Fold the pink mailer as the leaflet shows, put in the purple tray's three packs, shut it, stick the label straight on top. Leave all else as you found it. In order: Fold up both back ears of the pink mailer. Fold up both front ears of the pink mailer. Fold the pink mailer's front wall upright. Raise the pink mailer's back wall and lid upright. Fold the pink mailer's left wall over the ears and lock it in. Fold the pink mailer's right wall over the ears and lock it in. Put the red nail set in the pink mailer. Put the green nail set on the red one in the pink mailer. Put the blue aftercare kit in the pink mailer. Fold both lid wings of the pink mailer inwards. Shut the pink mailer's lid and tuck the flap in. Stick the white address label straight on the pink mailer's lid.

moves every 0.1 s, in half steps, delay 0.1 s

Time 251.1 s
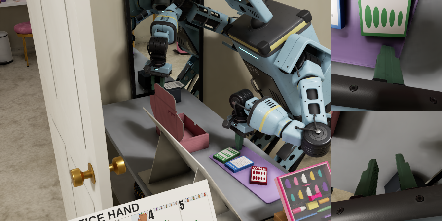C526 R482680670494599513406490534029e512601731 L564715599500600500453500588000e620677548

L490440491500500500540e475444475
L475434475500500500540e473436474
L458448461501500498540e476448482
L450454454501500498540e480454485
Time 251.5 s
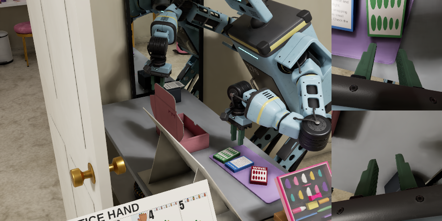C526 R482680670494599513406490534029e512601731 L560704595500600500453500588040e616668544

L451458457500500500528e480462489
L469474473
hold
hold
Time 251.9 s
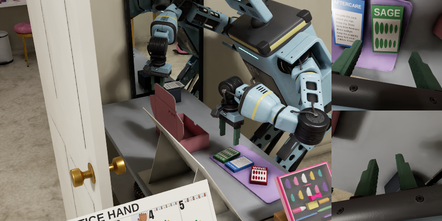C526 R482680670494599513406490534029e512601731 L552697588500600500453500588075e612660542

hold
L500500500
L501500496500498500500
L513500481500486500500
L524500466500472500500
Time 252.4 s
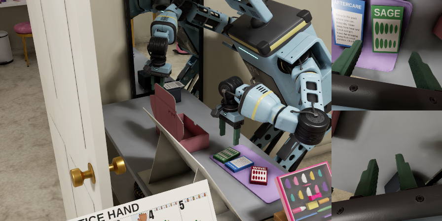C526 R482680670494599513406490534029e512601731 L552697587500600500452500588075e612660542

R500500500 L530500459500468500500
L533500458500466500500
L531500457500466500500
L531500457500466500500
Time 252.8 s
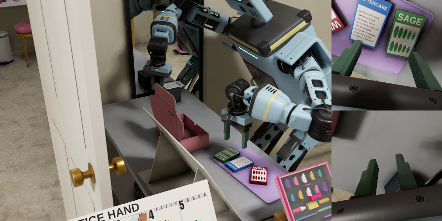C526 R482680670494599513406490534029e512601731 L558697579500600500434500575075e623655539

L529500457500466500500
L531500456500466500500
L531500457500466500500
L531500457500464500500
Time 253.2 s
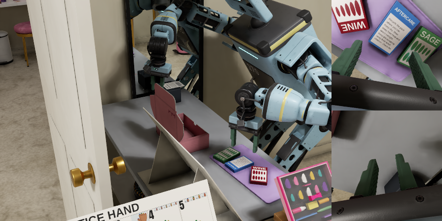C526 R482680670494599513406490534029e512601731 L565698570500600500417500556075e635647538

L531500457500466500500
L531498457500466500500
L531500457500466500500
L528500459500468500500
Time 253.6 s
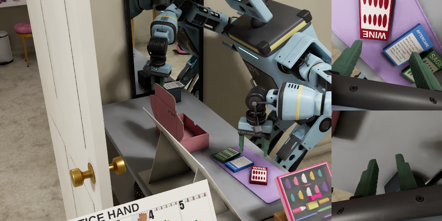C526 R482680670494599513406490534029e512601731 L571697561500600500405500532075e645638539

L516500476500480500500
L507500492
hold
hold
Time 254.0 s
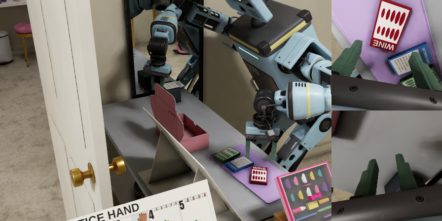C526 R482680670494599513406490534029e512601731 L575698555500600500401500517075e650632540

hold
hold
L497542491500508500497
L495582482500514500500
L498582487500512500500
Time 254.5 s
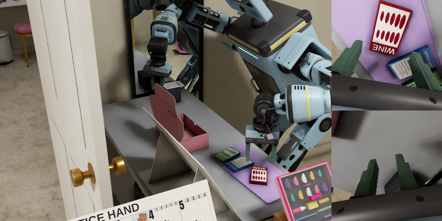C526 R482680671494599513406490534029e512601731 L575704554500600500402500521072e650632540

L499558496
L500530500
L500510500
hold
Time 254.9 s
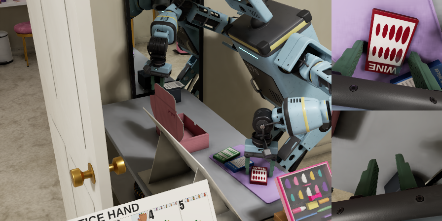C526 R482680670494599513406490534029e512601731 L575714553500600501403500524072e647637540

L500500500500500500476
L500500500
hold
hold
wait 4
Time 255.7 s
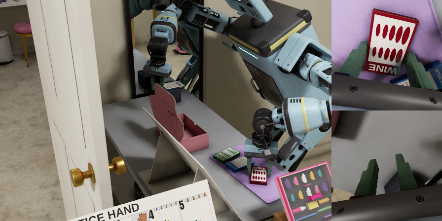C526 R482680670494599513406490534029e512601731 L575714553500600501403500524058e647637540

hold
hold
L500454500
L494414504
L468420527500510500500
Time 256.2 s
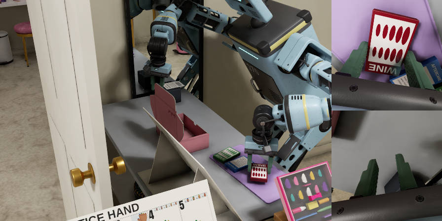C526 R482680670494599513406490534029e512601731 L574708553500600500403500524057e648635540

L439452552500520500500
L421466563500526500500e407584489
L418466566500528500500
L420464564500526500500
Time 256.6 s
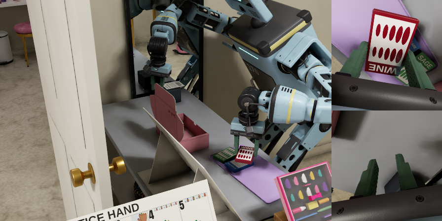C526 R482680670494599513406490534029e512601731 L561697564500600500408499538057e637645538

L422466565500526500500
L422466565500526500500e382522519
L422468565500526500500e389488519
L427470569500528500500e399468520
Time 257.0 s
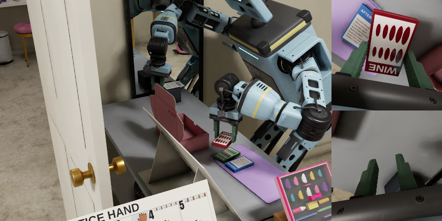C526 R482680670494599513406490534029e512601731 L545689577500600500417500556057e612656541

L433474577500530500500e407458522
L443482585499530502500e413458528
L451488591501532503500e417472536
L456492597502534501500e416474544
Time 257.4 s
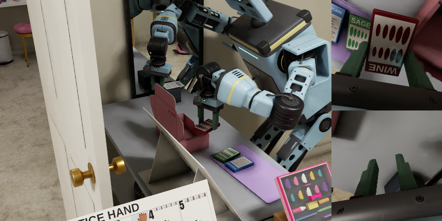C526 R482680670494599513406490534029e512601731 L531684595500600499432500573057e591648546

L458494598500534500500e419476549
L456492597500534500500
L458494589502532501500
L475496557502520501500
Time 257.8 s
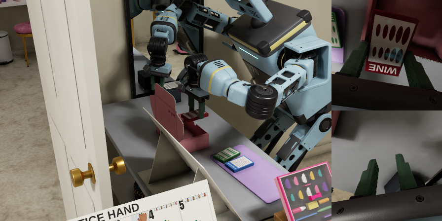C526 R482680670494599513406490534029e512601731 L522683616500600500453500588057e573643557

hold
L500500500
hold
L496506501
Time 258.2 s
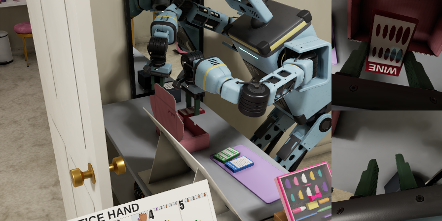C526 R482680670494599513406490533029e512601731 L520682620500600500458500591057e567644562

L473530504
L452558505500498500500
L449574507
L458578505499498502500
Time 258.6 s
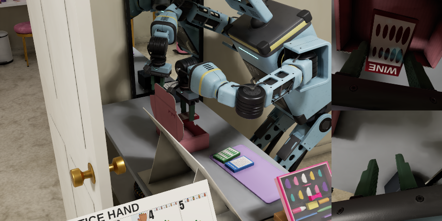C526 R482680670494599513406490534029e512601731 L513691621501600501457500590057e565647565

L474586502e495534515
L488588498e501534509
L495574496
L498552499
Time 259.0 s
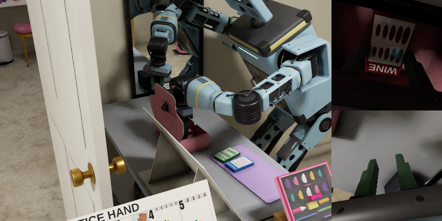C526 R482680670494599513406490534029e512601731 L508709621500600500456500590057e564654568

L500528500
hold
hold
hold
L500500500500500500513
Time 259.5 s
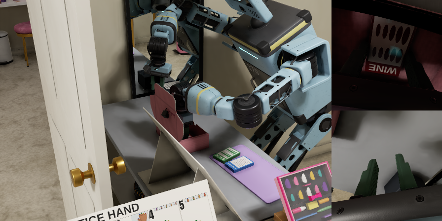C526 R482680670494599513406490534029e512601731 L508714621500600500456499590057e565658569

hold
hold
hold
hold
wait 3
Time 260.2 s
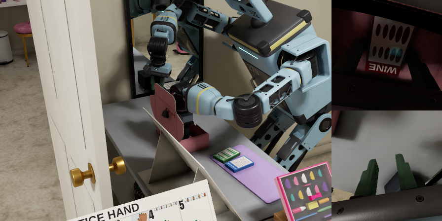C526 R482680670494599513406490534029e512601731 L508714621500600500456499590070e565658569

L500476500
L502434501
L511408493500500500504
L524408476e514452471
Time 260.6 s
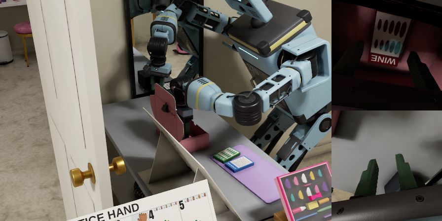C526 R482680670494599513406490534029e512601731 L508705621499600500456499590070e564655568

L540426456498496499504
L551450441501492498500
L558470431501490498500
L563480424500486500500
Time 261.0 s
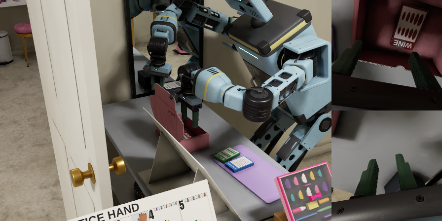C526 R482680670494599513406490534029e512601731 L517691611499600500453499588075e571647559

L565488422500484500500
L568492426501484498500
L575506438501486498500e586492454
L583526458499490497500e589496460
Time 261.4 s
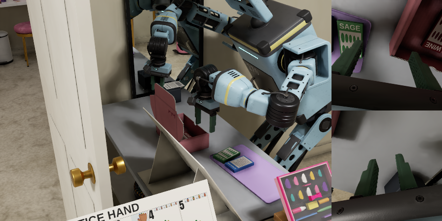C526 R482680670494599513406490534029e512601731 L532688595499600500443499582075e588646547

L587538472498492499500
L588542474500492500500
L569534481501494498500
L535516490
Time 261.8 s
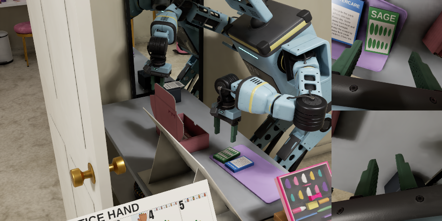C526 R482680670494599513406490534029e512601731 L551696588499600500438500578075e608646540

hold
L497500501500500500500
hold
L496522499500498500492
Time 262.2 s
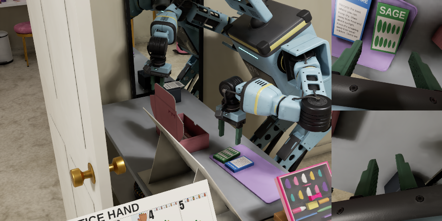C526 R482680671494599513406490534029e512601731 L553697588500600500438500578075e612646539

L490564497
L489582496
L492568498
L501542498500500500481
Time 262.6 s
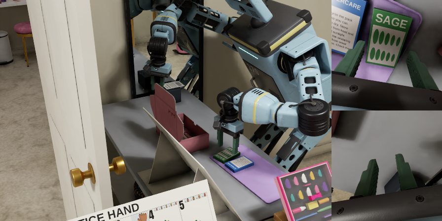C526 R482680670494599513406490534029e512601731 L551710587500600500437500578067e612651540

L503516497
L503506497
hold
hold
L503462497500498500500
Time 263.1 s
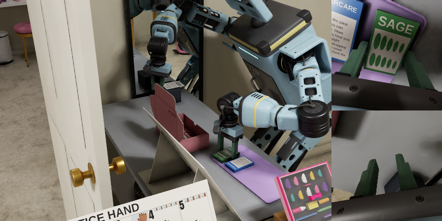C526 R482680671494599513406490534029e512601731 L551713587500600500437500578058e612653540

L498420499e496466494
L469410511500502500500
L440424523500506500500
L424432528500508500500
